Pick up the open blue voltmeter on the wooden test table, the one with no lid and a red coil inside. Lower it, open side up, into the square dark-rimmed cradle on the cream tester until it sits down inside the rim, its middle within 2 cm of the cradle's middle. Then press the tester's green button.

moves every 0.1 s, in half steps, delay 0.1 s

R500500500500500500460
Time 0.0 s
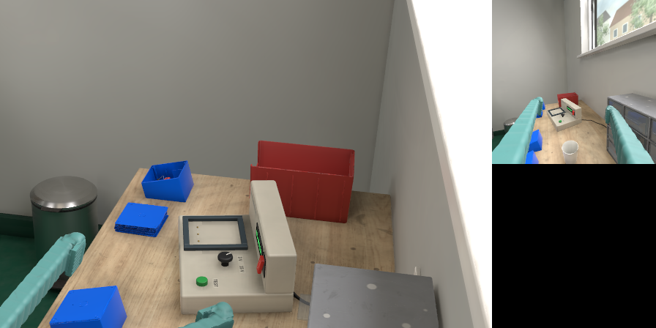C526 R478642443539518590590515459190e352567428

R503504515500502500460
R507510538498504502460
R511516563497508504500
R515524582495512505460
R517528595493512505460
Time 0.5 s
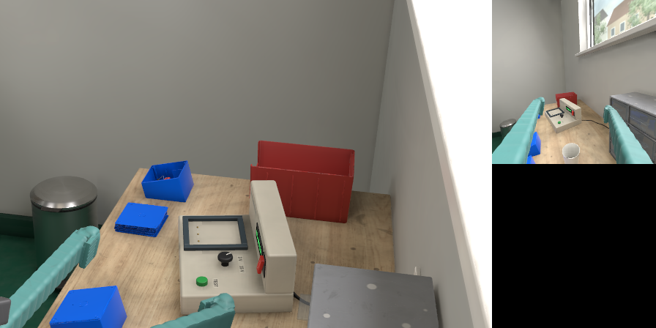C526 R480645453542520589588517455176e350566432

R516528599493512505500
R516528601495514505500
R514528602495512505500
R514528602495512505500
R516528601495510505500
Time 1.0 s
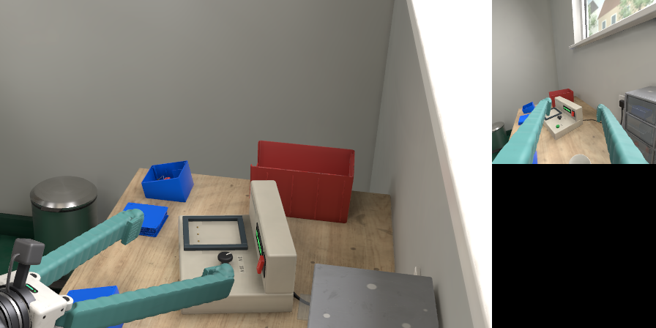C526 R485653483551525582581519445140e334562450

R512526602495510505500
R510526601497510506500
R506524601497508506500
R507524597497508508500
R503522592497506508500
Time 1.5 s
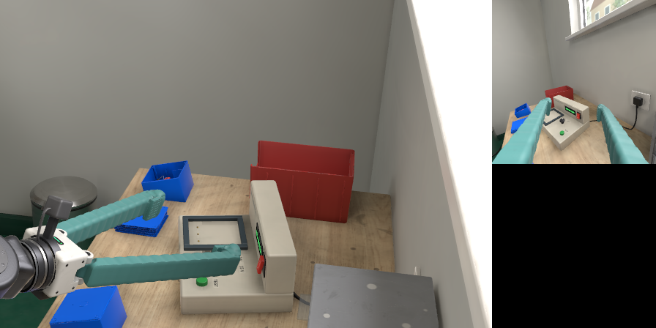C526 R487661510555530578575521438140e323561458

R500518589497506508500
R501520586497508508500
R498516579497510508500
R497514571495510505500
R494512564493508505500
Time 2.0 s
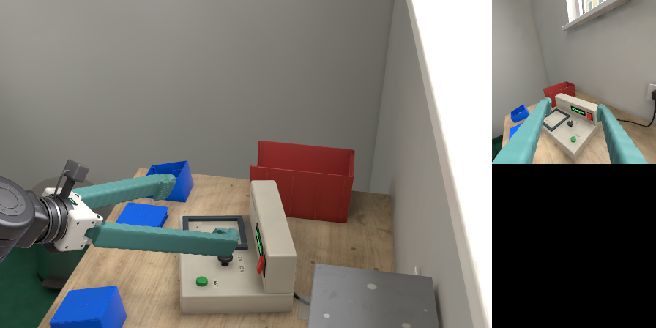C526 R487665530559536573569524432140e316561459

R493510560493508505500
R493508558493510503500
R492510555493510503500
R490510553495510505500
R490508553495510505500
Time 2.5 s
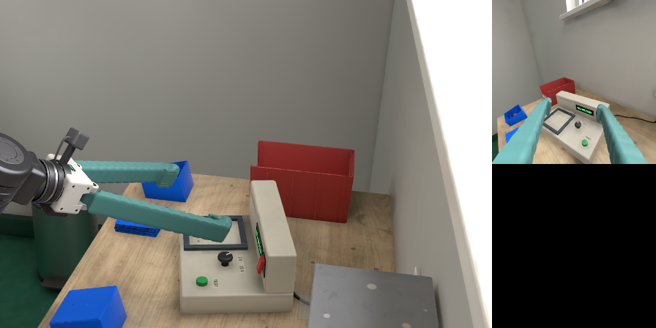C526 R485669547564544563561521423140e307562456

R490508555495510503500
R488508553495508503500
R486508552495508503500
R486506552495508503500
R484508554495508505500
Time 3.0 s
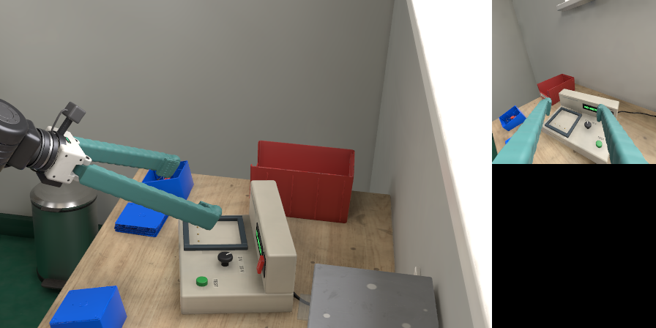C526 R482671562569549553552519416140e306562453

R484510554497508504500
R484508556497510504500
R484508556497510504500
R481508558495508503500
R479508557496508501500
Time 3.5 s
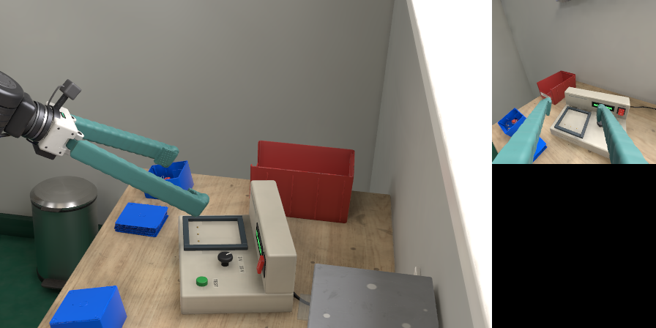C526 R477673576572554543542516411140e313561454

R477508561498510502500
R477510561498510502500
R476508563498510502500
R474510566498512502500
R471508570496512501500
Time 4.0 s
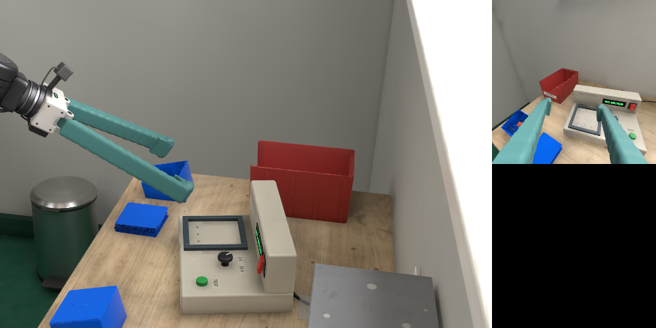C526 R471675591576556534532513406140e321561461

R468510575496512501500
R462510583498514502500
R459510588498516502500
R456512594496516501500
R454514595496514499500
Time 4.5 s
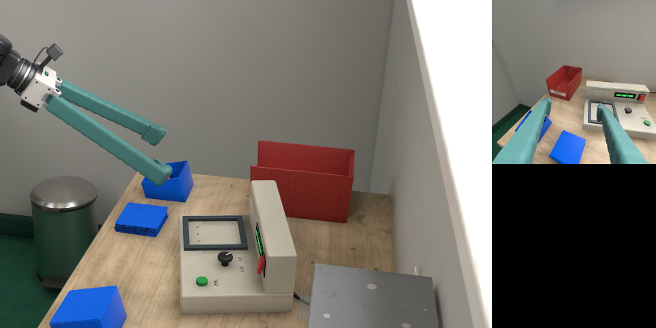C526 R461678613579558519517509402140e330563482

R454514593496514499500
R456516594498514502500
R458522596498514502500
R460526594498514502500
R463532591498512502500
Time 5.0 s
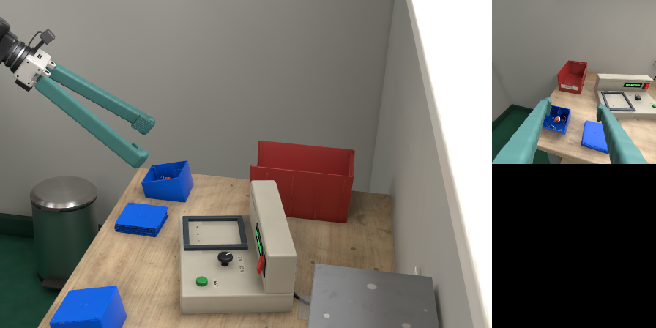C526 R448683639580560504502505400140e334571515

R471542580498512502500
R480550565498514502500
R494548544496514501500
R502540521496510501500
R503524507498504502500
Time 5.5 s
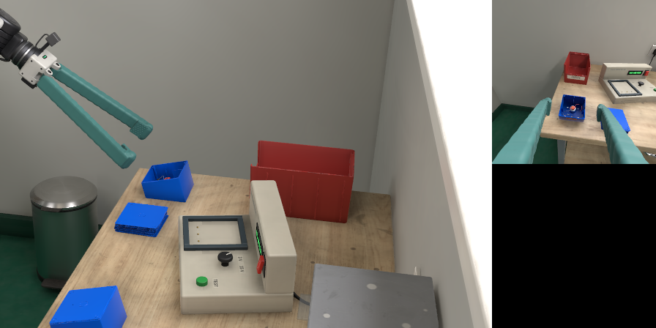C526 R443695656578562490487500401140e337586548

hold
hold
hold
R519514497
R538530495
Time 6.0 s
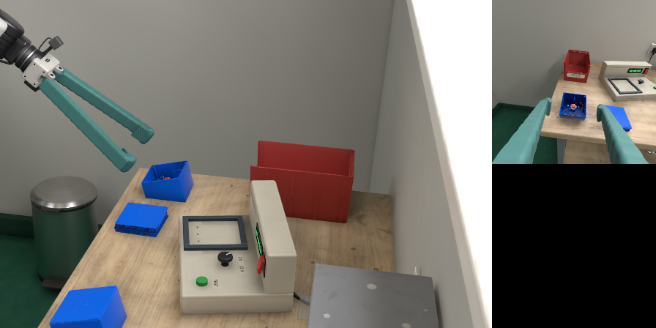C526 R443696656578562490487500401140e337586548

R554544492
R560548493
R558548492
R548540493500500500460
R536528494502500500460
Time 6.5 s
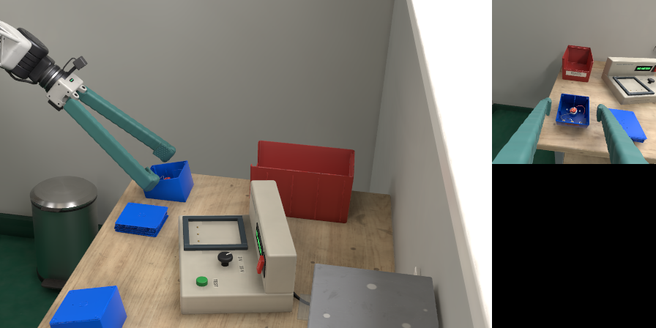C526 R458708654578562489487499401140e344590552

R527522497500500500460
R517510497
R506504499500498498500
R500498500502498498460
R498498500500500500500
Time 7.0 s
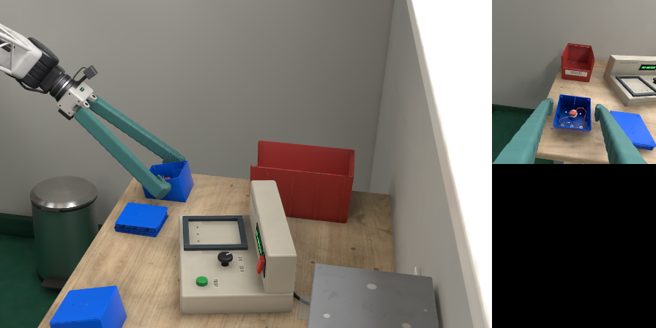C526 R463712654578562490488500401121e347591553

hold
hold
hold
hold
hold
R500482500
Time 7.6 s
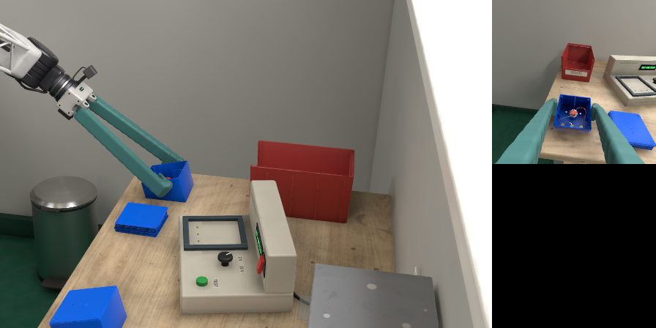C526 R462712654578562490487500401105e347591553

R500460500
R500434500
R503418494
R508408479500498498500
R517408462500496498500
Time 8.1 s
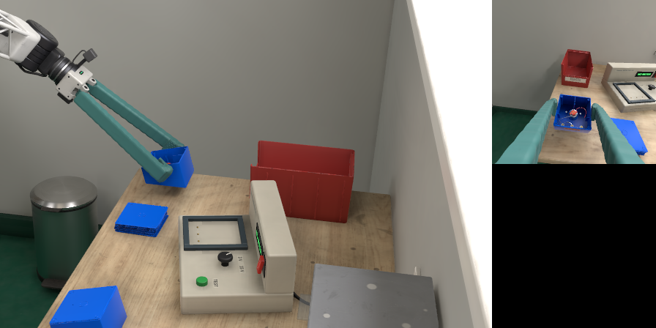C526 R463697653577562490487500401105e346586546

R528428438500494498500
R535452419500492500500
R542476406500490500500
R540492402500490500500
R542500402498490500500
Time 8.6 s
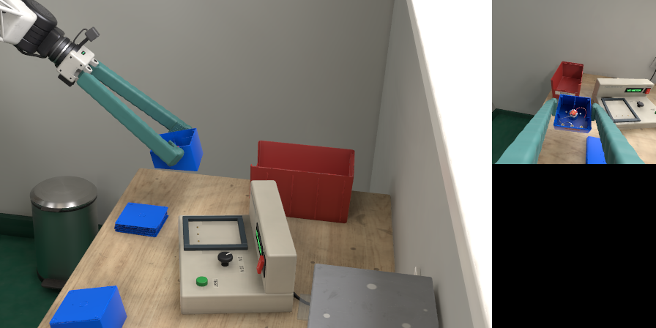C526 R470684636579562496494500400105e345577527

R542500402498490502500
R542500402498490502500
R542500402500490502500
R542502402500492502500
R540504402498492502500
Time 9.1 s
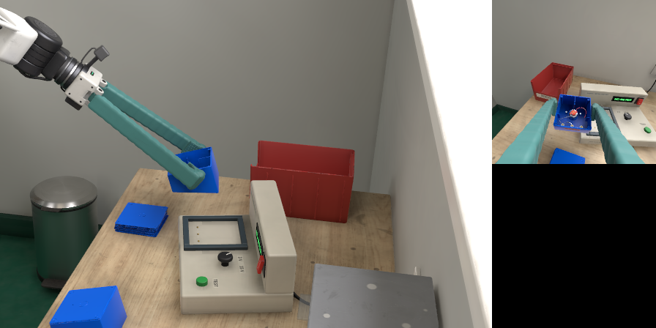C526 R482684610579561505506500400105e342568502

R537508407498494500500
R533510419
R528510438
R520510457498502500500
R510504477
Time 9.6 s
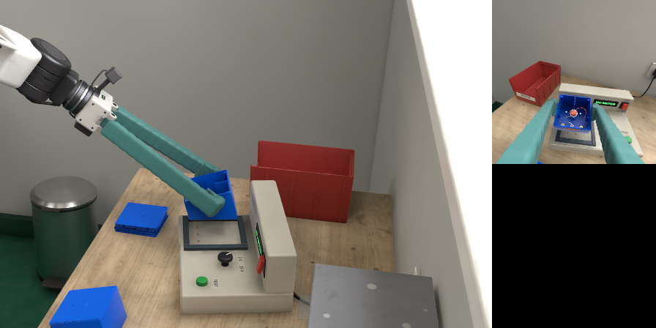C526 R492687587578562509511500401105e340564485

hold
hold
hold
R500512500
R498524500
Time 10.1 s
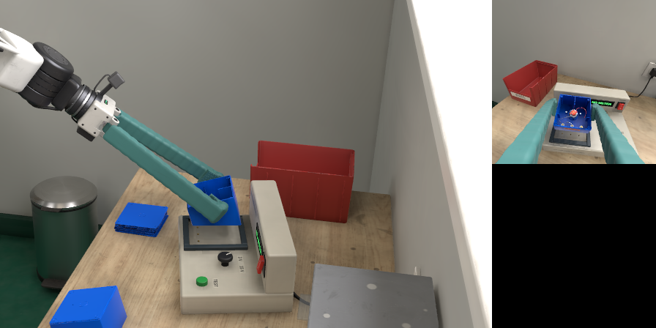C526 R493687585578561508511500401105e340564486

R498532500
R498532500
R500532500500500500500
R500528500
R500522500
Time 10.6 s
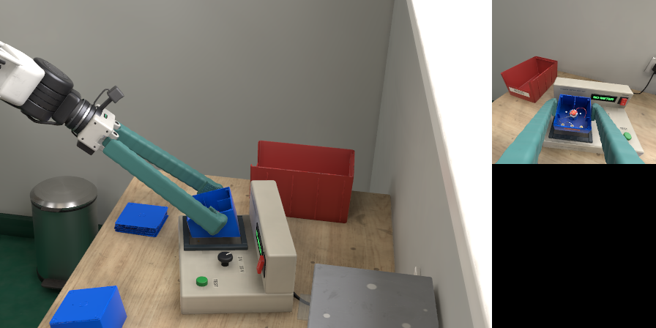C526 R493696585579561508511500401105e342565489

R500516500
R500512500
R500510500
R500506500
hold
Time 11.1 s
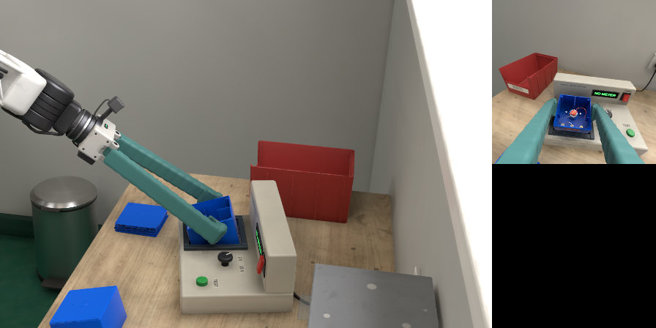C526 R493699585579561508511500401105e343566490

hold
R500502500500500500519
hold
hold
hold
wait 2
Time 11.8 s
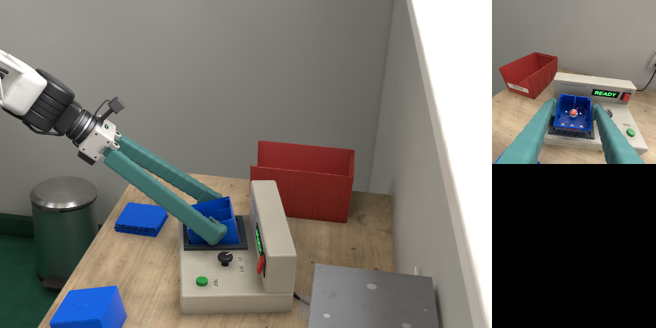C526 R493700585579561508511500401115e344566490

hold
hold
R494490499
R484474497
R472454497
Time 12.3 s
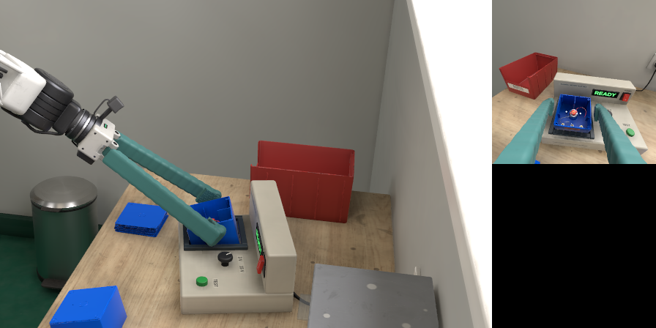C526 R492697585579561508511500401124e342565489

R462438495
R462434477500498500460
R470444452500496500460
R487466426500496502460
R499488414499494504500
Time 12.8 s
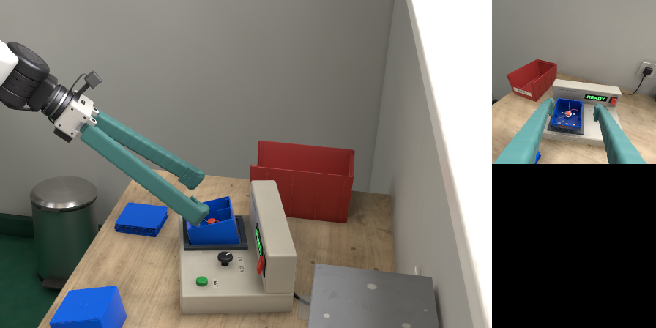C526 R484684578579561510513500401124e332563477

R509502408499492506500
R510506410499492506460
R511508417497492504460
R510516425498494502460
R512526435498498502460
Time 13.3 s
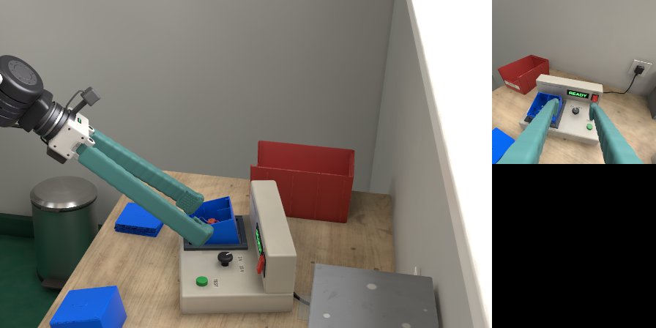C526 R486685552575564518523501403087e319561459

R510532447498498502460
R510536459498500502460
R508536469498500502460
R508536479498500502460
R508530481498502502460
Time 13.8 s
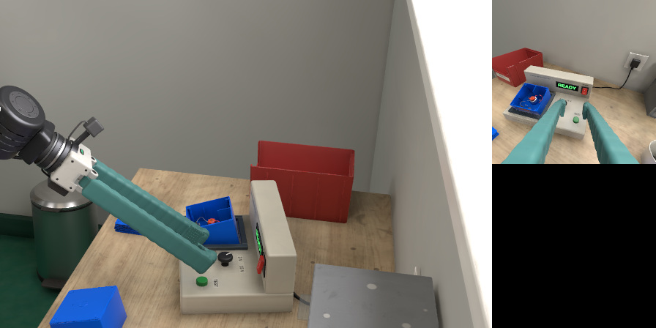C526 R489694542574565519525501403049e319561459

R504520489498502500460
R501510494500500500464
hold
hold
hold
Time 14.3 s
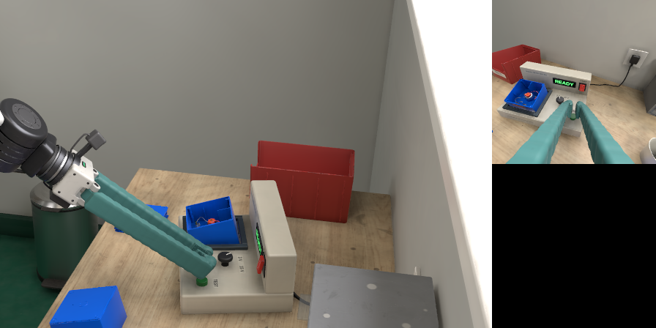C526 R489697540573565519524501403000e320561460

hold
R500510500
R500520500
R500522500
R500518500
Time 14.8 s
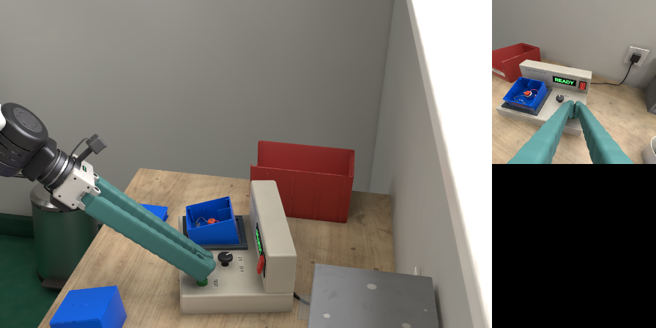C526 R489700540573565519524500403000e322561461

R500516502
R500512500
R500506500
hold
hold
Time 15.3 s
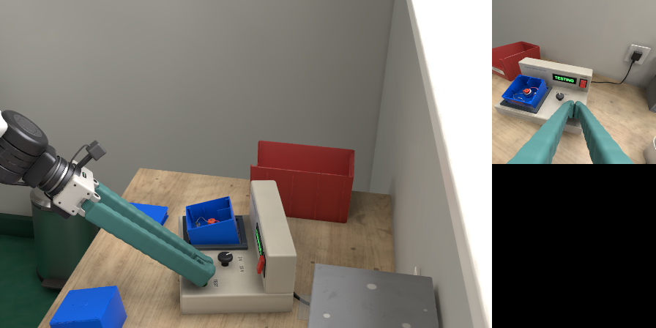C526 R490702540574565519524500403000e323561462

R500498500
R500490500500500500540
R500476500500500500540
R498468500500500500540
R494458499500500500540
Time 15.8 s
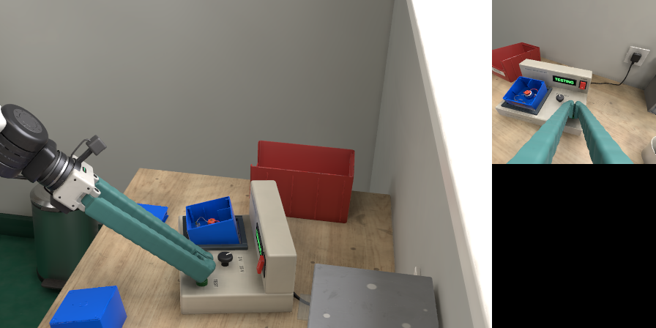C526 R489699540573565518524500403000e322561461

R490454498500500500540
R483448495500500500540
R475444493500500500540
R461440491500500500540
R455442490500500500540
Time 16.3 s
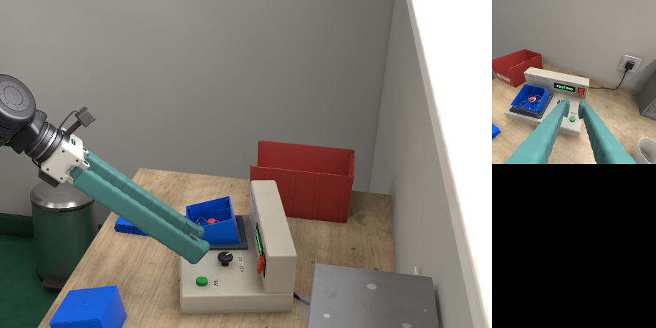C526 R483684539573565518524500403037e310562453

R461452489500500500540
R471468493500500500540
R482484497500500500540
R494496499500500500540
R502500500500500500540
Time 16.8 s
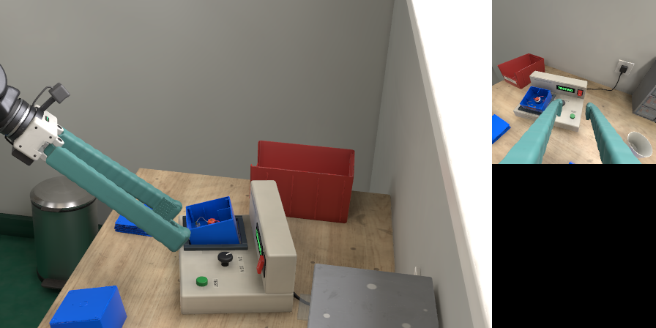C526 R476677537574565518524500403077e302563446

R502500500500500500540
R500500500500500500540
R500500500500500500540
R500500500500500500540
R500500500500500500540
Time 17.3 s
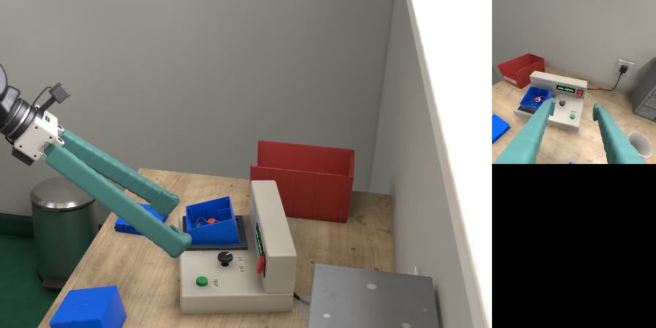C526 R477677537574565518524500403127e302563447

R500500500500500500540
R500500500500500500540
R500500500500500500540
R500498500500500500536
hold
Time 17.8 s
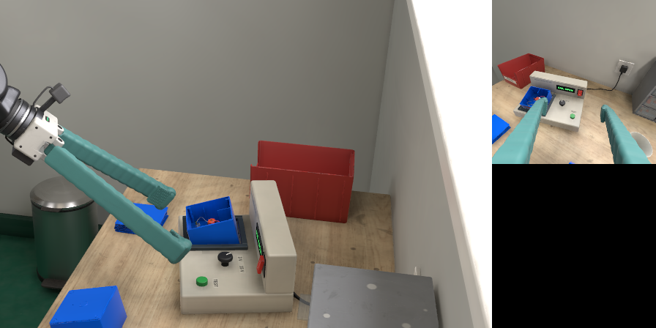C526 R477677537574565518524500403172e302563446

hold
hold
hold
hold
hold
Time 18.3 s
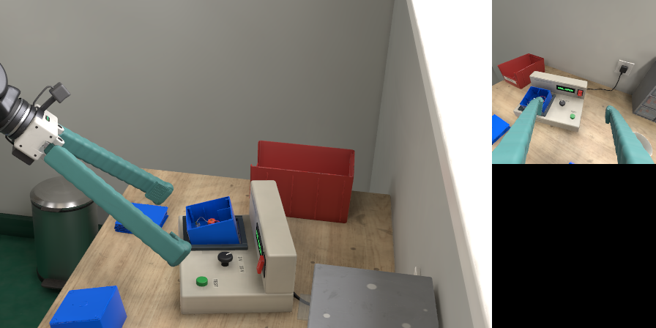C526 R477676537574565518524500403190e302563446

hold
hold
hold
hold
hold
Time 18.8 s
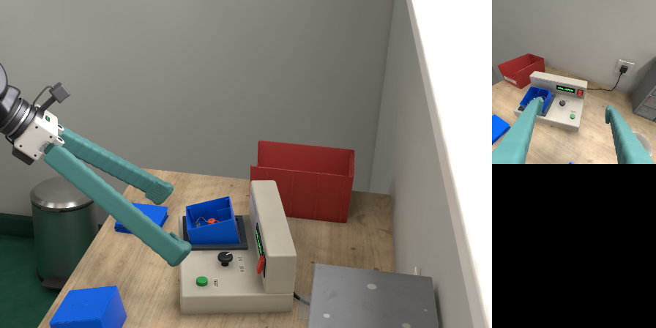C526 R477676537574565518524500403190e302563446

done
